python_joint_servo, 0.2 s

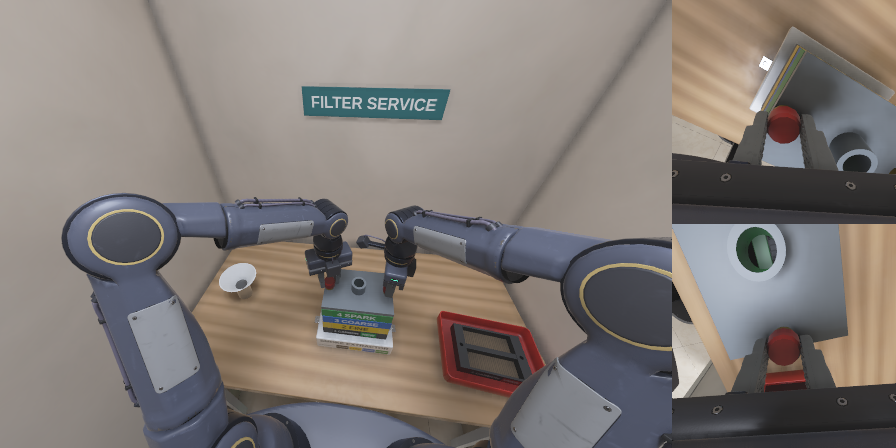R joints -32 26 -10 100 -16 63 129, 424 -90 1015, 0 0 -100, 99 -14 0, 30. L joints -8 28 23 100 -31 68 -110, 424 76 1014, 0 0 -100, 42 -91 0, 30. Torso joints 516. Base. Camera 57 10 1539, 75 10 -65, 13 -99 0
right.servo_j([-0.564, 0.447, -0.179, 1.754, -0.276, 1.101, 2.251])
right.gripper.move(0.030)
left.servo_j([-0.146, 0.491, 0.410, 1.743, -0.534, 1.186, -1.914])
left.gripper.move(0.030)
torso.move(0.516)
base.move(0.000, 0.000, 0.000)

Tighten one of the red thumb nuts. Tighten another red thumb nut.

right.servo_j([-0.622, 0.452, -0.254, 1.757, -0.241, 1.092, 2.563])
right.gripper.move(0.040)
left.servo_j([-0.097, 0.502, 0.478, 1.746, -0.566, 1.199, -2.226])
left.gripper.move(0.045)
